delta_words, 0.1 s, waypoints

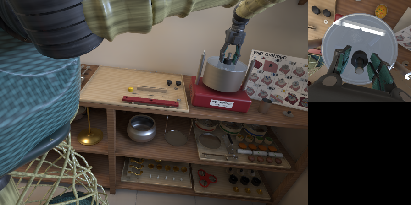R 428 323 993, 0 100 -1, 100 0 -10, 56. Base. Camera 581, 5 54 84, 100 -10 0

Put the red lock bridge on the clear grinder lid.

R left 13 up 58 near 4 tipaway 0 B500500500
